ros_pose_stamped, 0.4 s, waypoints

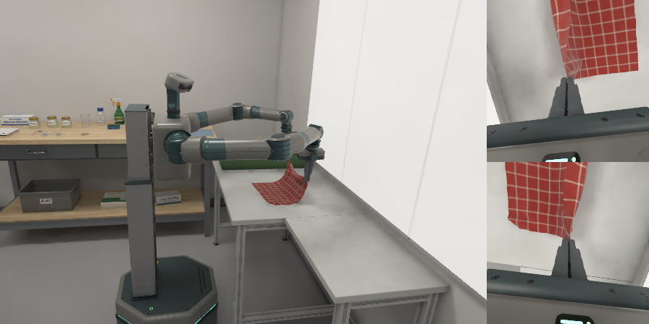R 728 -142 926, 0 14 -99, 100 -1 0, 2. L 729 157 936, 8 -14 -99, -100 0 -8, 2. Base. Camera 43 -1658 1536, 21 93 -31, 98 -21 4
right_pose: {position: {x: 0.7278, y: -0.1421, z: 0.9261}, orientation: {x: -0.708, y: -0.703, z: -0.049, w: 0.047}}
right_gripper: {position: 0.0018}
left_pose: {position: {x: 0.7289, y: 0.1574, z: 0.9357}, orientation: {x: 0.701, y: -0.708, z: 0.079, w: 0.020}}
left_gripper: {position: 0.0017}
base: {forward: 0.0000, left: 0.0000, turn_left: 0.000}

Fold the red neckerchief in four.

right_pose: {position: {x: 0.6671, y: -0.1394, z: 0.9761}, orientation: {x: -0.709, y: -0.702, z: -0.049, w: 0.048}}
right_gripper: {position: 0.0000}
left_pose: {position: {x: 0.6681, y: 0.1601, z: 0.9857}, orientation: {x: 0.701, y: -0.708, z: 0.081, w: 0.018}}
left_gripper: {position: 0.0000}
base: {forward: -0.0003, left: -0.0003, turn_left: 0.000}
